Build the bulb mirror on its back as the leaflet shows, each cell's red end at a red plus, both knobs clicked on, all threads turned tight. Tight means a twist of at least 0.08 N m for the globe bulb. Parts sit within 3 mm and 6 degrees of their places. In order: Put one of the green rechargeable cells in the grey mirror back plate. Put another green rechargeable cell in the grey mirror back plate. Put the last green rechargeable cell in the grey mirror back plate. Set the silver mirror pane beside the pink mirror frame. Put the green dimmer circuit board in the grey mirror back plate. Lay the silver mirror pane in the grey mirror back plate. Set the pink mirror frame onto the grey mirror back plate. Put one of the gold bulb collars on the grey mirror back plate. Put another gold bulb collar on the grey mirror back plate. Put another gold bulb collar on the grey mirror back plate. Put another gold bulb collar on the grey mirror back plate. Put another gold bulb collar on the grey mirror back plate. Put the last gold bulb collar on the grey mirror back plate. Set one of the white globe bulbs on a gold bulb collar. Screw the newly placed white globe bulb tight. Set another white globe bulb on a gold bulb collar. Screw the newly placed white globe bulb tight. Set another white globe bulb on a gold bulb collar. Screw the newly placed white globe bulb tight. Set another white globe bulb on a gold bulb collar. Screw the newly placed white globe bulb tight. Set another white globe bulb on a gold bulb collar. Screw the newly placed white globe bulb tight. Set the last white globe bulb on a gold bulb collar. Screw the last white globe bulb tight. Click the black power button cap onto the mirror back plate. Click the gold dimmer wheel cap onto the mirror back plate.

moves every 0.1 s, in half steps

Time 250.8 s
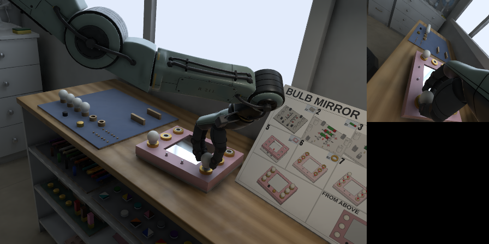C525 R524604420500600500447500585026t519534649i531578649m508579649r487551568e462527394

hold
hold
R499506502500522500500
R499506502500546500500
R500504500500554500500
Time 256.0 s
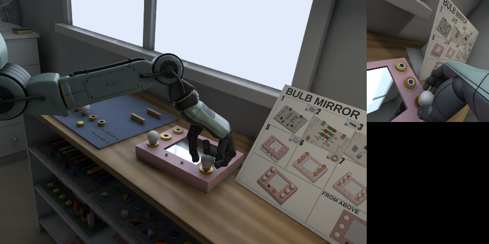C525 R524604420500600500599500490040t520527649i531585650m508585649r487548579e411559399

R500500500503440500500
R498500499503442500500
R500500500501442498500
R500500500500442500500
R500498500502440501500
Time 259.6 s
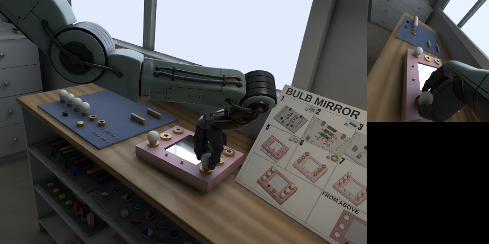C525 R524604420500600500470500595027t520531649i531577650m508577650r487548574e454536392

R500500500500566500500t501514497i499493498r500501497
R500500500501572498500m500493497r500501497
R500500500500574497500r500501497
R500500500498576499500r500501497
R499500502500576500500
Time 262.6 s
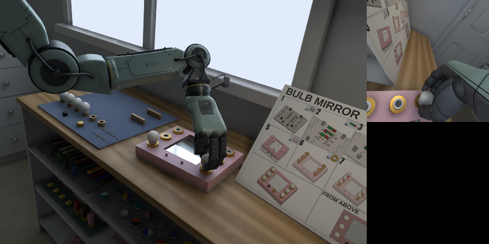C525 R524604420500600500529500404032t519529649i531580650m508581650r487552567e432548413

Rt500498500
R498500499r500498505
Rt500501500r500499506
Ri499501500r500499506
Rm500499500r500499506
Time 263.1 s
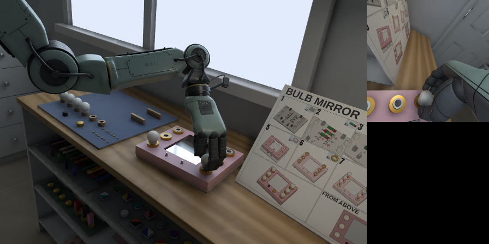C525 R524604420500600500529500404036t519528649i531583650m508584650r487551573e432549413

Rr500498505
Rt500499500i500501500m500501500r500498505
Rt500498500i500502500m500502500
hold
hold
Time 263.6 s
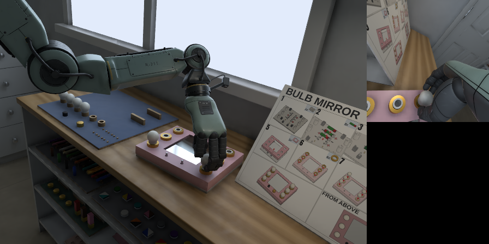C525 R524604420500600500529500404040t519527649i531586650m508585650r487548579e432549413

R500500500500498500500
R500500500500472500500
R500500500500438500500
R497500500500424500500
R497498500501424498500
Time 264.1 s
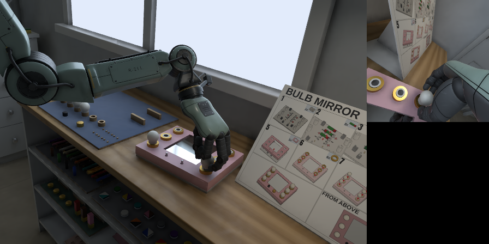C525 R524604421499600500569501427040t519527649i531586650m508586650r487548580e423554408

R498500499501426498500
R500502497500430497500
R500500500500436497500
R499500502501438498500
R500500500503440500500
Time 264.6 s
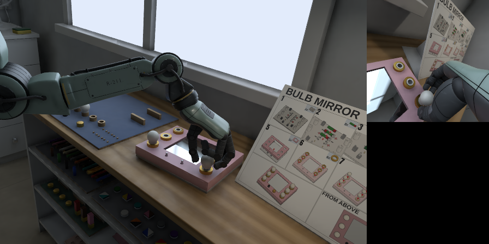C525 R524605420499600500599501483040t519527649i531586650m508586650r487548580e412559400

R501500498501442498500
R500500500501442498500
R498500499501442498500
R498498499501442498500
R500500500502442501500
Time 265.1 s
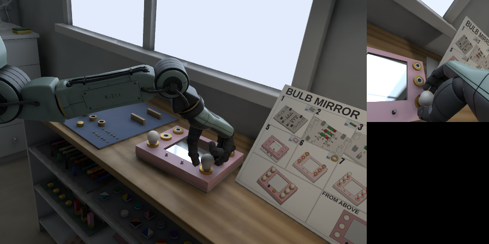C525 R524604420500600500592500538040t519527649i531586650m508586650r487548580e412559395

R500500500502442501500
R501500498502438501500
R501500498502434501500
R500498500500434500500
R500500500500430500500
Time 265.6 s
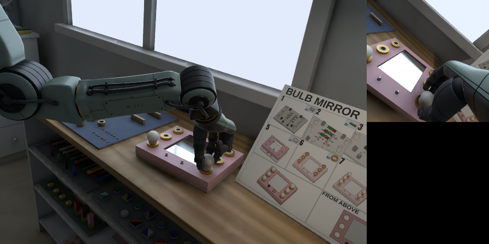C525 R524605420501600499553500585040t519527649i531586650m508586650r487548580e424555392

R500500500502424501500
R500498500502422501500
R500498500500424503500
R500498500500426503500
R500498500500432500500
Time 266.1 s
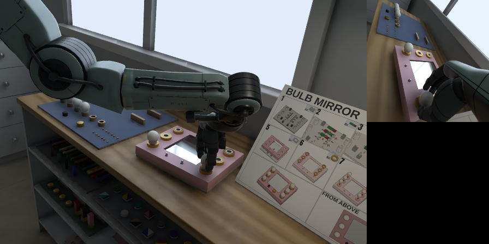C525 R524605420501600501482499598040t519527649i531586650m508586650r487548580e447542391

R500498500500440500500
R500498500499442502500
R500496500499454502500
R500498500499478502500
hold
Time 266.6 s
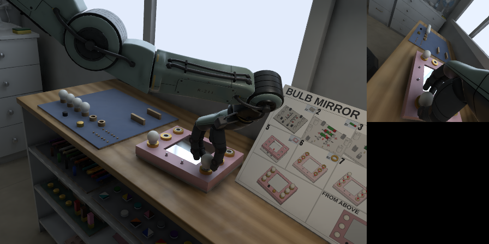C525 R524605420500600500446500584040t519527649i531586650m508586650r487548580e461528394

R499498502
Rt500504500i500497500m500496500
Rt500506500i500495500m500494500
Ri500495500
Rt500500499i500495500m500494500
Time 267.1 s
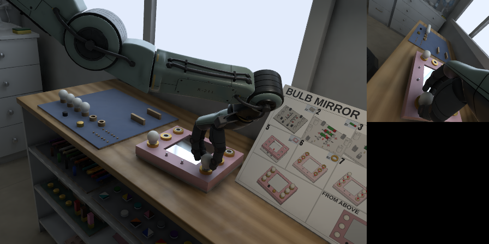C525 R524604420500600500447500585032t519530649i531581650m508580650r487548580e461528394

Rt500499500i500495500m500494500
Ri500495500m500498500
Ri500495500m500500499
Ri500494500
Rt500504499i500499499m500497499
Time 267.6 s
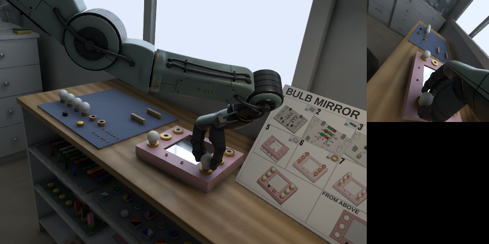C525 R524604420500600500447500585030t519528649i531575651m508578650r487548580e461528394

Rt501509499i499497499m500495499r500500498
Rt501513497i499496498m499493498r500500496
Rt501511498
R500500500500512500500i499495498r500500496
R500500500500534500500m500494498r500500497
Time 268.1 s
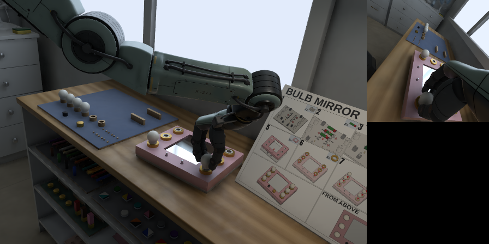C525 R524605420500600500453500588027t520530649i531575650m508577650r487548575e460529394

R500498500500550500500r500500497
R501498498500558500500t500510498r500501497
R501500498500566500500t500512497i499494498r500501497
R500500500501572498500t500513497i499493498m500492497r500501497
R498498499501574498500t500514497r500501497
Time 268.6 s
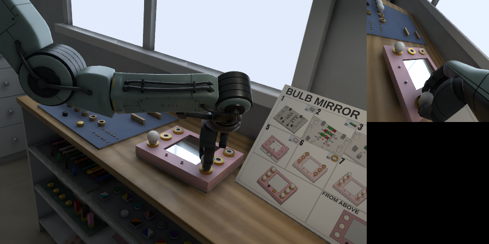C525 R524605421500600500514500599026t520531649i530575650m508577650r487549570e442545391

R498498499500576500500
R498500499500576500500t501513497r500501498
R498498499498572499500
R498498499498570499500i499492498r499502499
R498498499500568500500
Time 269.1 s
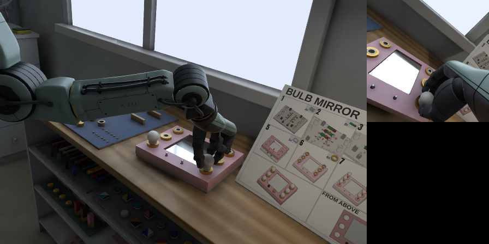C525 R524605421499600501575500566026t519531649i531576650m508578650r486551567e421556393

R498498499500562500500
R497498497498558499500
R497498497498558499500
R497498497497558500500
R496498499497558500500
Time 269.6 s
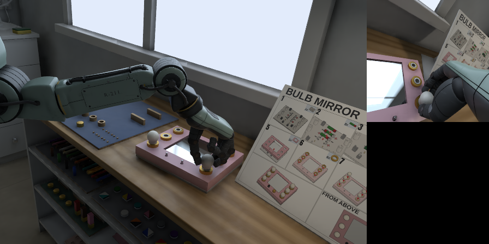C525 R524605421500600501599500514026t520532649i531576650m508578650r486552567e411560396

R496498499497558500500
R496498499499556502500
R498498499499558502500
R498498499499560502500
R497498500499562502500
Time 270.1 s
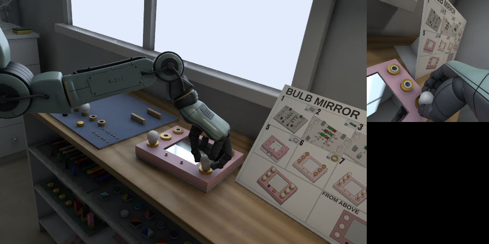C525 R524605420501600502591500458026t520532649i531576650m508578650r486552567e413559401

R497498500497566503500
R497498500497570503500
R497498500497574503500
R496498502497578503500
R496498502497574503500t500509498i499494498m500493498
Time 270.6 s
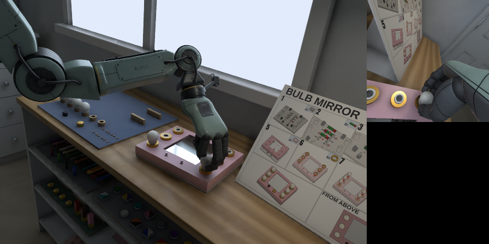C525 R524605420501600501542500409026t520532649i531576650m508578650r486552567e426552410

R496498502499546504500t500503499i500498499m500498499
Rt500499500i500501500m500501500
hold
Rt500499500i500501500
R499500502t500499500m500500499
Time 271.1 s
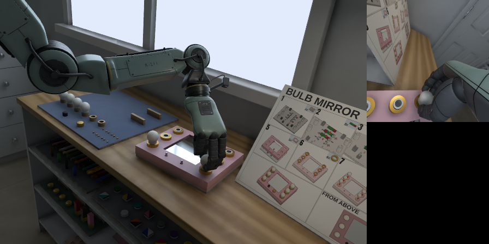C525 R524605420500600501530501404030t520530649i532579650m509580650r486552567e432549413

Rt500497500i499502500m500502500
R499500502500500500500t500499500i499500500m500501500
Rt500497500i499503500m500504500
Rt500497500i499507499m500506499r500498505
Rt500498500i499508499m500505499r501496508
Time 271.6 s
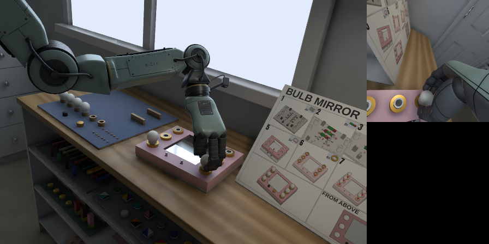C525 R524605421500600501530501404039t520526649i530584650m509585650r486551570e432549413

Ri500505500m500502500r501497508
R501500498500478500500i501500500r500499507
R501500498500444500500r500500505
R498500499500426500500
R497500500500424497500
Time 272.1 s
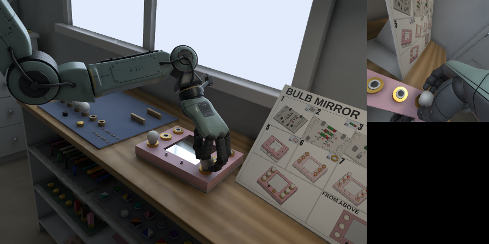C525 R524605420499600500567501425041t520526649i531586650m509586650r487548579e424554408

R497500500500426497500
R498500499501430498500
R500500500501434498500
R500500500501438498500
R500500500501440498500
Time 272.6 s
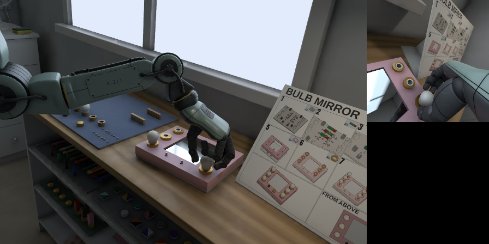C525 R524605420500600500598500480041t520526649i531586650m509586650r487548579e412559400

R500500500501440498500
R500500497501442498500
R500500497501444498500
R500500500500442500500
R500500500502442501500
